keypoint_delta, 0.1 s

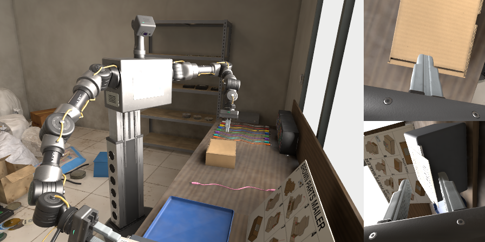R -168 514 535, 92 31 -25, -29 95 10, 41. L 290 471 1400, -9 91 -41, -97 0 23, 0. Base. Camera 611, 1 29 96, 100 -3 0

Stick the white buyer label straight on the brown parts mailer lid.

R500500500489539504512463496 L500500500496500501505500499
